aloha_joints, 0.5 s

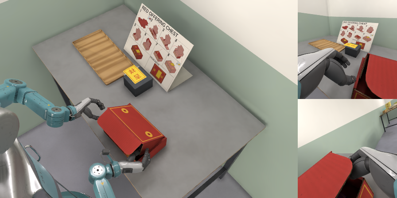R joints 42 30 -80 113 -36 -93 170, 519 -116 118, 87 39 -31, 41 -91 -1, 0, tips 16 38 124, 23 52 126, 5 52 125. L joints 38 45 -64 135 -9 -90 134, 466 160 126, 54 -44 -71, -65 -76 -2, 40, tips 15 -20 124, 21 -74 125, 4 -75 125. Torso joints 294. Base. Camera 268 -492 1173, 33 46 -83, 80 -60 -1
[0.659, 0.788, -1.122, 2.351, -0.149, -1.577, 2.346, 0.41, 0.015, -0.020, 0.124, 0.021, -0.074, 0.125, 0.004, -0.075, 0.125, 0.741, 0.522, -1.396, 1.964, -0.634, -1.616, 2.974, 0.00, 0.016, 0.038, 0.124, 0.023, 0.052, 0.126, 0.005, 0.052, 0.125, 0.294, 0.000, 0.000, 0.000]

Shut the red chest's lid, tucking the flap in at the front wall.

[0.840, 0.925, -1.034, 2.367, 0.291, -1.477, 1.975, 0.50, 0.015, -0.016, 0.124, 0.021, -0.078, 0.125, 0.004, -0.078, 0.125, 0.742, 0.524, -1.398, 1.963, -0.626, -1.611, 2.968, 0.00, 0.019, 0.059, 0.116, 0.019, 0.032, 0.117, 0.005, 0.050, 0.124, 0.294, 0.000, 0.000, 0.000]
